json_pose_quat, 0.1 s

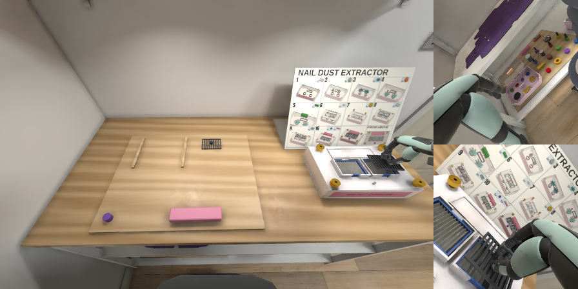R 465 -521 912, 1 0 -100, 100 1 1, 5, tips 13 29 104, 17 47 105, 4 46 106. L 70 331 469, 0 0 -100, -100 0 0, 81, tips 13 10 103, 18 -89 104, 3 -89 105. Base. Head 0 38. Camera 173 -1 1312, 66 0 -75, 0 -100 0
{"right": {"position": [0.465, -0.521, 0.912], "rotation": [0.002, 0.705, 0.709, 0.003], "gripper": 0.005, "thumb": [0.013, 0.029, 0.104], "index": [0.017, 0.047, 0.105], "middle": [0.004, 0.046, 0.106]}, "left": {"position": [0.070, 0.331, 0.469], "rotation": [0.000, 0.707, -0.707, -0.002], "gripper": 0.081, "thumb": [0.013, 0.010, 0.103], "index": [0.018, -0.089, 0.104], "middle": [0.003, -0.089, 0.105]}, "base": [0.000, 0.000, 0.000], "head": [0.000, 0.662]}

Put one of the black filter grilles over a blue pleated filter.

{"right": {"position": [0.463, -0.518, 0.901], "rotation": [-0.033, 0.689, 0.724, -0.019], "gripper": 0.000, "thumb": [0.013, 0.036, 0.103], "index": [0.017, 0.043, 0.104], "middle": [0.003, 0.042, 0.103]}}
